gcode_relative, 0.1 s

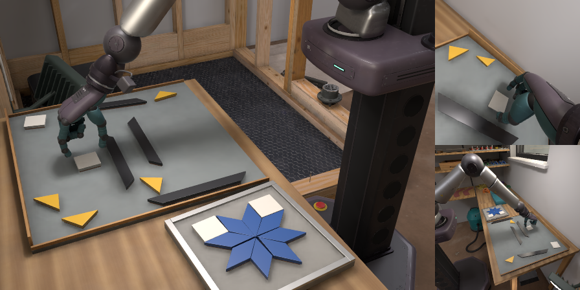R 699 -48 54, 0 0 -100, 100 4 0, 39, tips 15 10 125, 15 83 125, 7 44 74, -9 40 66, -21 39 60. Base. Camera 794 858 650, -34 -75 -57, -91 41 0

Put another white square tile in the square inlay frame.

G91 G1 X-0.3 Y0.3 Z0.0 A0.0 B0.0 C0.0 S39.3
